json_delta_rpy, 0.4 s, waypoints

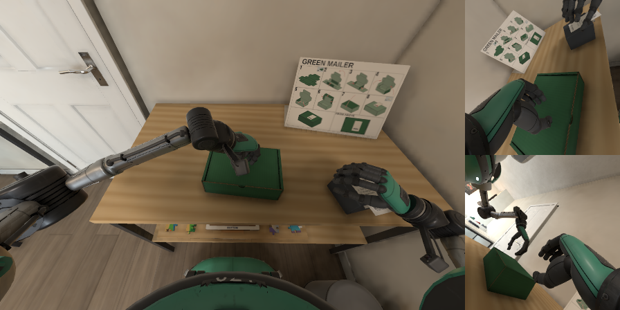R 323 -280 149, 46 77 -43, 17 40 90, 34, tips 15 22 125, 20 70 126, 4 70 126, -12 71 122, -27 74 109. L 402 -33 128, 3 -1 -100, -59 80 -2, 34, tips 15 -22 124, 21 -71 125, 4 -72 125, -12 -73 121, -27 -75 109. Base. Head 1 45. Camera 123 1 517, 63 1 -78, 1 -100 0

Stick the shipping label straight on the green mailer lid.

{"right": {"position": {"x": -56.2, "y": -67.0, "z": -9.5}, "rotation": {"roll": 3.2, "pitch": 2.5, "yaw": -9.5}, "grip": 0.32, "thumb": {"thumb_x": 0.0, "thumb_y": 2.0, "thumb_z": 0.0}, "index": {"index_x": 1.0, "index_y": 0.0, "index_z": 0.0}, "middle": {"middle_x": 0.0, "middle_y": -0.1, "middle_z": -1.0}, "ring": {"ring_x": 0.0, "ring_y": -0.6, "ring_z": 0.0}, "little": {"little_x": 0.0, "little_y": -1.3, "little_z": -0.1}}, "left": {"position": {"x": 29.0, "y": -5.1, "z": 8.5}, "rotation": {"roll": 0.5, "pitch": 0.6, "yaw": -16.4}, "thumb": {"thumb_x": 0.2, "thumb_y": 0.4, "thumb_z": -0.1}, "index": {"index_x": 0.0, "index_y": -0.3, "index_z": 0.0}, "middle": {"middle_x": 0.0, "middle_y": 0.0, "middle_z": -0.3}, "ring": {"ring_x": 0.0, "ring_y": -0.5, "ring_z": 0.0}, "little": {"little_x": 0.0, "little_y": 0.2, "little_z": 0.0}}, "base": {"forward": -0.1, "left": -0.1, "turn_left": 0.0}, "head": {"pan": -0.1, "tilt": 0.0}}
